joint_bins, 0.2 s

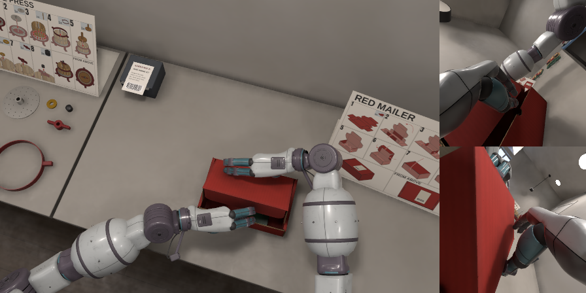R joints 68 19 -32 71 103 -86 -95, 769 -4 908, 10 57 -81, -45 76 48, 106, tips 21 -5 153, 29 122 154, 6 121 154. L joints 40 35 -38 118 73 -23 -46, 620 -54 920, 49 -59 -64, -16 66 -73, 4, tips 21 -45 153, 30 -71 155, 6 -69 154. Torso joints 472. Base. Camera 325 -127 2194, 35 16 -92, 35 -94 -3

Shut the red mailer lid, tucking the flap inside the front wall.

130 128 126 127 127 125 127 221 128 129 128 126 126 128 128 128 128 126 127 129 129 123 127 132 9 128 128 128 128 128 128 127 127 128 128 128 128 128
